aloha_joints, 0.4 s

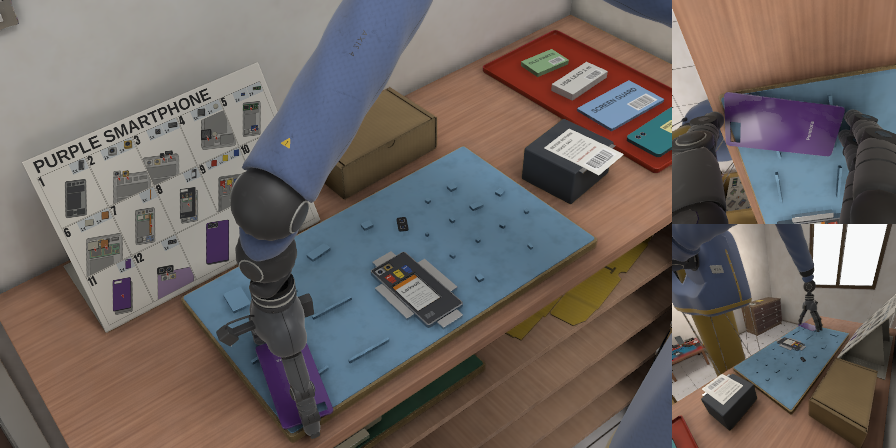R joints 108 -12 -124 98 -51 11 -142, 608 254 36, 3 -1 -100, 94 -33 3, 152, tips 0 -92 176, 15 91 178, -15 89 179. Torso joints 702. Camera -46 645 1034, 58 -45 -68, -67 -74 -8
[1.884, -0.211, -2.173, 1.713, -0.892, 0.190, -2.475, 1.00, 0.000, -0.092, 0.176, 0.015, 0.091, 0.178, -0.015, 0.089, 0.179, 0.702]

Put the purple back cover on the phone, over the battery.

[1.882, -0.208, -2.174, 1.714, -0.890, 0.190, -2.476, 0.99, 0.000, -0.086, 0.176, 0.015, 0.086, 0.178, -0.015, 0.086, 0.178, 0.702]
